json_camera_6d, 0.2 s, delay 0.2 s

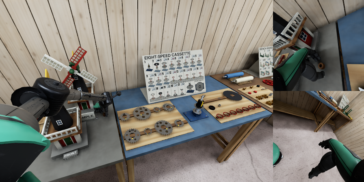R 451 671 217, 0 81 58, 48 -51 71, 96, tips 15 -12 123, 21 106 124, 4 106 125, -13 107 122, -28 104 102. L -232 157 864, 1 82 57, 73 39 -57, 43, tips 14 -18 124, 24 -76 125, 6 -76 125, -10 -41 66, -22 -39 59. Base. Head 29 34. Camera 1468, -1 -82 -57
{"right": {"position": [0.451, 0.671, 0.217], "rotation": [-0.879, -0.277, 0.389, 0.477, -0.515, 0.712], "gripper": 0.096, "thumb": [0.015, -0.012, 0.123], "index": [0.021, 0.106, 0.124], "middle": [0.004, 0.106, 0.125], "ring": [-0.013, 0.107, 0.122], "little": [-0.028, 0.104, 0.102]}, "left": {"position": [-0.232, 0.157, 0.864], "rotation": [0.688, -0.417, 0.594, 0.726, 0.388, -0.569], "gripper": 0.043, "thumb": [0.014, -0.018, 0.124], "index": [0.024, -0.076, 0.125], "middle": [0.006, -0.076, 0.125], "ring": [-0.010, -0.041, 0.066], "little": [-0.022, -0.039, 0.059]}, "base": [0.000, 0.000, 0.000], "head": [0.499, 0.600]}

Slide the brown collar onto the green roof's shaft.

{"right": {"position": [0.451, 0.671, 0.217], "rotation": [-0.879, -0.277, 0.389, 0.477, -0.515, 0.712], "gripper": 0.096, "thumb": [0.015, -0.012, 0.123], "index": [0.021, 0.106, 0.124], "middle": [0.004, 0.106, 0.125], "ring": [-0.013, 0.107, 0.122], "little": [-0.028, 0.104, 0.102]}, "left": {"position": [-0.232, 0.161, 0.866], "rotation": [0.689, -0.418, 0.593, 0.725, 0.390, -0.568], "gripper": 0.037, "thumb": [0.015, -0.023, 0.124], "index": [0.024, -0.075, 0.125], "middle": [0.006, -0.075, 0.125], "ring": [-0.010, -0.040, 0.066], "little": [-0.022, -0.039, 0.060]}, "base": [0.000, 0.000, 0.000], "head": [0.499, 0.600]}
